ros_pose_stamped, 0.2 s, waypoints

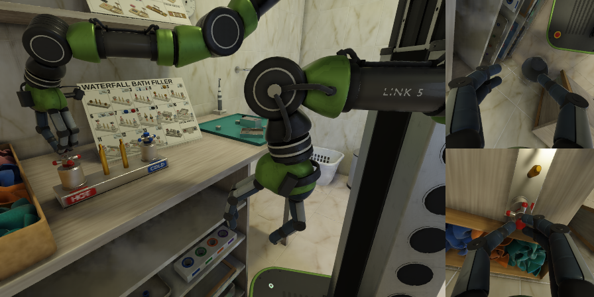R 682 138 142, 0 1 -100, -99 13 1, 9, tips 0 -15 145, 12 11 146, -12 11 146. L 209 221 52, 37 -1 -93, -93 0 -37, 60, tips 0 39 145, 12 -38 146, -12 -38 146. Base. Camera 193 521 314, 21 -91 -36, -98 -22 -2
right_pose: {position: {x: 0.6824, y: 0.1380, z: 0.1422}, orientation: {x: 0.659, y: -0.752, z: -0.004, w: 0.000}}
right_gripper: {position: 0.0086}
right_thumb: {thumb_x: 0.0000, thumb_y: -0.0148, thumb_z: 0.1449}
right_index: {index_x: 0.0115, index_y: 0.0112, index_z: 0.1463}
right_middle: {middle_x: -0.0115, middle_y: 0.0106, middle_z: 0.1462}
left_pose: {position: {x: 0.2094, y: 0.2215, z: 0.0519}, orientation: {x: -0.693, y: 0.695, z: -0.137, w: 0.133}}
left_gripper: {position: 0.0596}
left_thumb: {thumb_x: 0.0000, thumb_y: 0.0389, thumb_z: 0.1452}
left_index: {index_x: 0.0115, index_y: -0.0378, index_z: 0.1465}
left_middle: {middle_x: -0.0115, middle_y: -0.0378, middle_z: 0.1465}
base: {forward: 0.0000, left: 0.0000, turn_left: 0.000}

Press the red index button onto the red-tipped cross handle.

right_pose: {position: {x: 0.6823, y: 0.1370, z: 0.1422}, orientation: {x: 0.659, y: -0.752, z: -0.003, w: 0.000}}
right_gripper: {position: 0.0000}
right_thumb: {thumb_x: 0.0000, thumb_y: -0.0113, thumb_z: 0.1437}
right_index: {index_x: 0.0115, index_y: 0.0087, index_z: 0.1456}
right_middle: {middle_x: -0.0115, middle_y: 0.0071, middle_z: 0.1448}
left_pose: {position: {x: 0.2094, y: 0.2213, z: 0.0520}, orientation: {x: -0.693, y: 0.695, z: -0.136, w: 0.134}}
left_gripper: {position: 0.0605}
left_thumb: {thumb_x: 0.0000, thumb_y: 0.0393, thumb_z: 0.1451}
left_index: {index_x: 0.0115, index_y: -0.0386, index_z: 0.1465}
left_middle: {middle_x: -0.0115, middle_y: -0.0386, middle_z: 0.1465}
